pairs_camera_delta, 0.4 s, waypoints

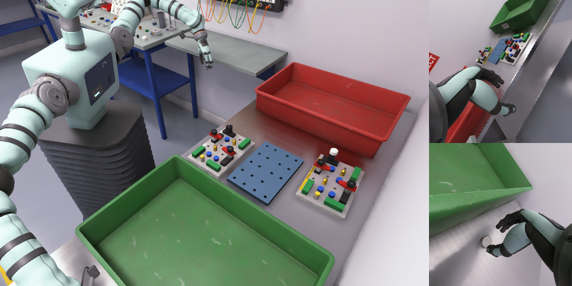R -208 447 599, 3 74 67, 91 25 -32, 40, tips 13 13 104, 20 65 106, 5 66 105. L -45 -383 1267, 3 74 67, -51 -56 65, 50, tips 13 -8 104, 20 -70 105, 5 -71 105. Base. Camera 783, -3 -74 -67

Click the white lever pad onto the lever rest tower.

R: position x=+1 y=+3 z=+2 rotation rx=-0.1 ry=+0.1 rz=+0.0 grip=-1 thumb thumb_x=+0 thumb_y=+0 thumb_z=+0 index index_x=+0 index_y=+0 index_z=+0 middle middle_x=+0 middle_y=+0 middle_z=+0 | L: position x=-1 y=+0 z=-1 rotation rx=-0.2 ry=-0.1 rz=+0.2 grip=+1 thumb thumb_x=+0 thumb_y=+0 thumb_z=+0 index index_x=+0 index_y=+0 index_z=+0 middle middle_x=+0 middle_y=+0 middle_z=+0 | base forward=+0 left=-1 turn_left=+0.1
